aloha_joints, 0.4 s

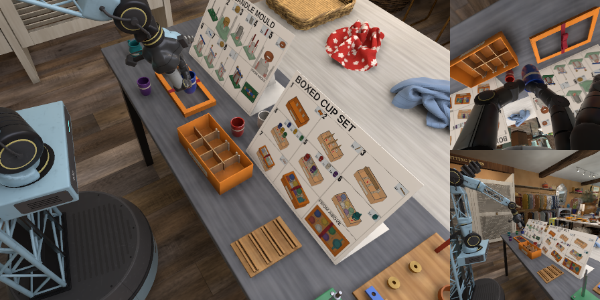R joints -27 -9 -26 129 3 36 -76, 556 24 220, 39 11 -91, 21 96 20, 0, tips 0 -12 175, 30 126 155, 0 10 177, -30 126 155. Torso joints 335. Base. Camera 415 -714 863, 20 57 -80, 94 -33 0
[-0.479, -0.160, -0.445, 2.260, 0.051, 0.622, -1.327, 0.00, 0.000, -0.012, 0.175, 0.030, 0.126, 0.155, 0.000, 0.010, 0.177, -0.030, 0.126, 0.155, 0.335, 0.000, 0.000, 0.000]

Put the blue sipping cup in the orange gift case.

[-0.440, -0.043, -0.583, 2.198, 0.359, 0.687, -1.989, 0.00, 0.000, -0.003, 0.171, 0.030, 0.127, 0.156, 0.000, -0.005, 0.171, -0.030, 0.126, 0.156, 0.336, 0.000, 0.000, 0.000]
